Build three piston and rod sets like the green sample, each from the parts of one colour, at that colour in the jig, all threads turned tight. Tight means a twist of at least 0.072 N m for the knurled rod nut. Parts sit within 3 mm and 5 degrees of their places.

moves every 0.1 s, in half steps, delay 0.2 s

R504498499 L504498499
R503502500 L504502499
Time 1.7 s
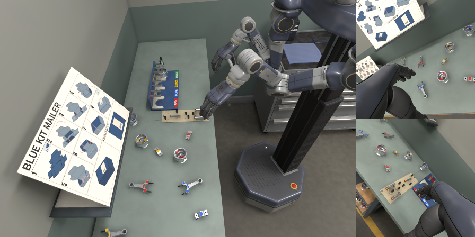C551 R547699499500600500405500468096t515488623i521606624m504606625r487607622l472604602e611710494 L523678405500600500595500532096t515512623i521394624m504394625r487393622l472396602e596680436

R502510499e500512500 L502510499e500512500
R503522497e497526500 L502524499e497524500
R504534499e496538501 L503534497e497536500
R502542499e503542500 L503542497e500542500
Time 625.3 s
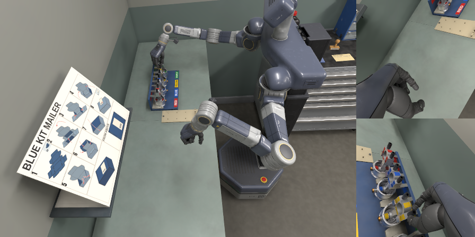C551 R449730556497600497428495431005t516533625i515561626m506544574r490541566l478540559e541702583 L500710387523597489586474457012t515473624i515435625m507457574r490460566l478461560e573687351

Rt488504500i511496500
Rt491507500i509494500
Rt497507499i503494499
Rt503508499i498493499
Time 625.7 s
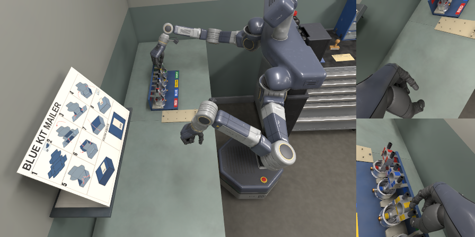C551 R449731556497600497428495431004t506533625i525561626m506544574r490541566l478540559e541702583 L500710387523597489586474457012t515473624i515435625m507457574r490460566l478461560e573687351

Rt506508499i495492498
Rt506504500i496495499
Rt506503500
Rt507503499i498497498
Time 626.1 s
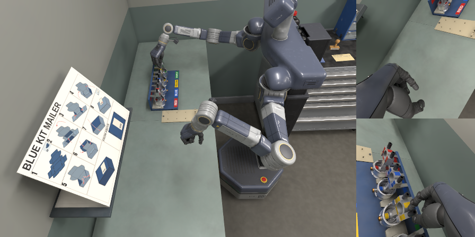C551 R449731556497600497428495431000t505540625i524555625m506544574r490541566l478540559e541702583 L500710387523597489586474457012t515473624i515435625m507457574r490460566l478461560e573687351

Rt507503499i497497498
Rt508504498i496497498
Rt508504498i496496498
Rt508505498i496495498
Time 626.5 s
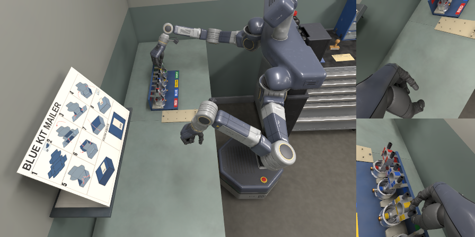C551 R449731556497600497428495431000t508538625i522557625m506544574r490541566l478540559e541702583 L500710387523597489586474457012t515473624i515435625m507457574r490460566l478461560e573687351

Rt508506498i497494498
hold
Rt504500500i499501500
Rt502497500i499504500
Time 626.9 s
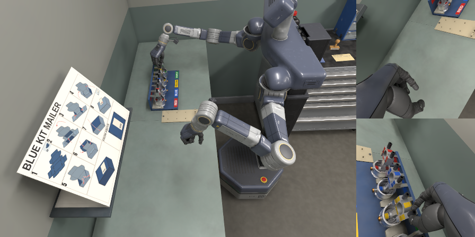C551 R449731556497600497428495431001t513535625i517559625m506544574r490541566l478540559e541702583 L500710387523597489586474457012t515473624i515435625m507457574r490460566l478461560e573687351

Rt502495500i499505500
Rt498497500i501503500
Rt493499500i506501500
Rt488503500i510497500
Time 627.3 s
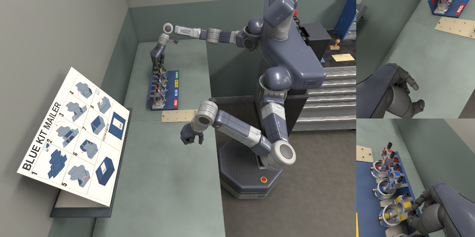C551 R449731556497600497428495431005t516533625i516562625m506544574r490541566l478540559e541702583 L500710387523597489586474457012t515473624i515435625m507457574r490460566l478461560e573687351

Rt489506500i511495500
Rt494507500i505494500
Rt501508499i500493499
Rt506508499i496492498
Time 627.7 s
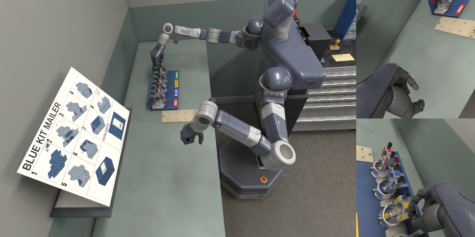C551 R449731556497600497428495431004t505533625i525561626m506544574r490541566l478540559e541702583 L500710387523597489586474457012t515473624i515435625m507457574r490460566l478461560e573687351

Rt507507499i496492498
Rt506503500i497496499
Rt506503500i497496499
Rt507503499i497497498
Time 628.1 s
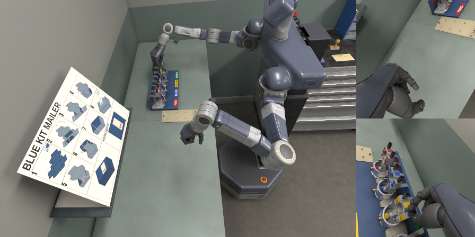C551 R449731556497600497428495431000t506540625i525555625m506544574r490541566l478540559e541702583 L500710387523597489586474457012t515473624i515435625m507457574r490460566l478461560e573687351

Rt508503499i496497498
Ri496497498
Rt509505498i496496498
Ri496495498
